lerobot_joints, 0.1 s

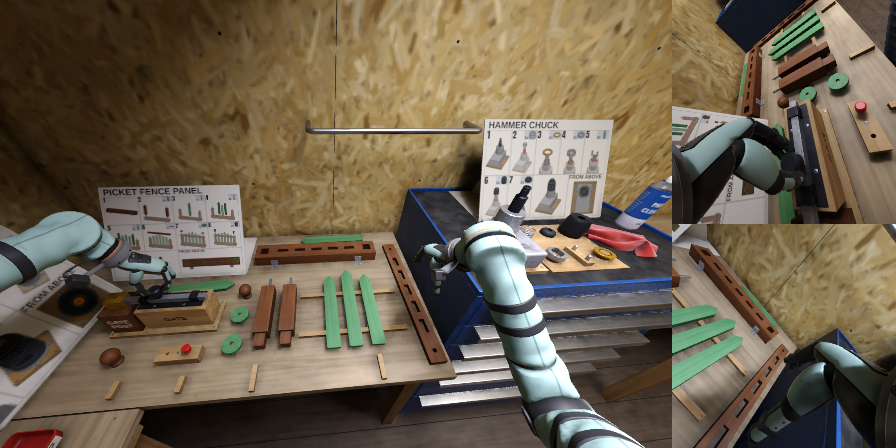R joints 27 32 7 126 79 -134 69, 469 -299 188, 0 0 -100, 100 0 0, 81, tips 13 -10 103, 18 89 104, 3 90 105. L joints 70 69 -67 71 130 -77 -30, 560 361 137, -11 22 -97, -44 86 25, 22, tips 13 -20 105, 21 -55 106, 6 -55 105. Torso joints 235. Base. Camera 154 -14 613, 78 -14 -61, -16 -99 2
{"right_j1.pos": 26.5, "right_j2.pos": 32.4, "right_j3.pos": 7.1, "right_j4.pos": 125.7, "right_j5.pos": 79.4, "right_j6.pos": -133.7, "right_j7.pos": 68.6, "right_grip.pos": 100, "right_thumb_x.pos": 12.6, "right_thumb_y.pos": -10.4, "right_thumb_z.pos": 103.3, "right_index_x.pos": 17.8, "right_index_y.pos": 89.0, "right_index_z.pos": 104.3, "right_middle_x.pos": 3.4, "right_middle_y.pos": 89.6, "right_middle_z.pos": 105.3, "left_j1.pos": 70.3, "left_j2.pos": 69.2, "left_j3.pos": -67.4, "left_j4.pos": 71.2, "left_j5.pos": 130.2, "left_j6.pos": -76.7, "left_j7.pos": -30.2, "left_grip.pos": 28, "left_thumb_x.pos": 13.4, "left_thumb_y.pos": -20.3, "left_thumb_z.pos": 104.6, "left_index_x.pos": 20.6, "left_index_y.pos": -55.1, "left_index_z.pos": 105.8, "left_middle_x.pos": 5.7, "left_middle_y.pos": -55.3, "left_middle_z.pos": 105.0, "t1.pos": 235.4, "forward.pos": 0.0, "left.pos": 0.0, "turn_left.pos": 0.0}

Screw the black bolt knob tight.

{"right_j1.pos": 26.5, "right_j2.pos": 32.4, "right_j3.pos": 7.1, "right_j4.pos": 125.7, "right_j5.pos": 79.4, "right_j6.pos": -133.7, "right_j7.pos": 68.6, "right_grip.pos": 100, "right_thumb_x.pos": 12.6, "right_thumb_y.pos": -10.3, "right_thumb_z.pos": 103.3, "right_index_x.pos": 17.8, "right_index_y.pos": 89.0, "right_index_z.pos": 104.3, "right_middle_x.pos": 3.4, "right_middle_y.pos": 89.6, "right_middle_z.pos": 105.3, "left_j1.pos": 70.7, "left_j2.pos": 63.4, "left_j3.pos": -63.8, "left_j4.pos": 61.9, "left_j5.pos": 138.5, "left_j6.pos": -93.8, "left_j7.pos": -52.8, "left_grip.pos": 9, "left_thumb_x.pos": 14.1, "left_thumb_y.pos": -36.7, "left_thumb_z.pos": 100.5, "left_index_x.pos": 18.4, "left_index_y.pos": -45.8, "left_index_z.pos": 103.6, "left_middle_x.pos": 5.5, "left_middle_y.pos": -49.2, "left_middle_z.pos": 102.9, "t1.pos": 235.4, "forward.pos": 0.0, "left.pos": 0.0, "turn_left.pos": 0.0}
